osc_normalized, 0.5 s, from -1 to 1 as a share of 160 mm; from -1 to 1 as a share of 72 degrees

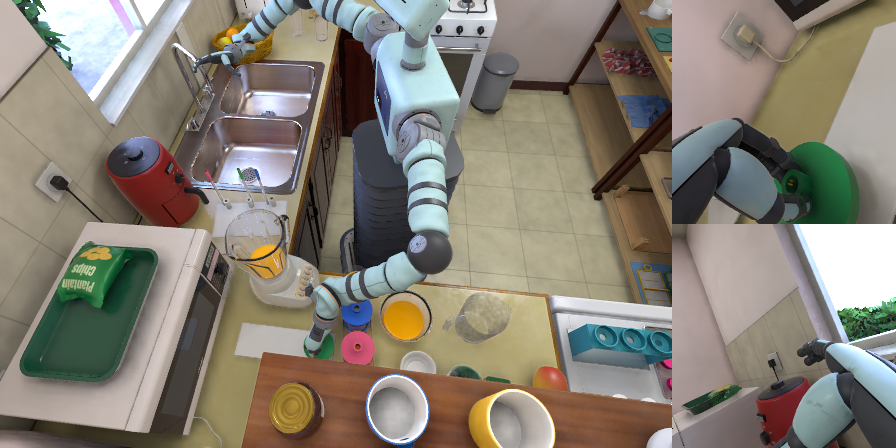R 585 -260 1274, 0 98 -19, 94 7 35, 81, tips 13 -31 89, 18 110 90, 3 110 91. L 359 611 987, -6 5 -100, -60 -80 0, 16, tips 12 -18 105, 20 -47 106, 5 -46 105. Base. Camera 289 850 2026, -3 -52 -85, -99 13 -5

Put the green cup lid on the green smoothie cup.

[-0.003, -0.001, 0.001, 0.000, 0.000, 0.000, -1.00, 0.000, 0.000, 0.000, 0.000, 0.000, 0.000, 0.000, 0.000, 0.000, -0.068, -0.285, 0.501, -0.004, 0.002, -0.373, 0.98, 0.000, 0.000, 0.000, 0.000, 0.000, 0.000, 0.000, 0.000, 0.000, 0.000, 0.000, 0.000]
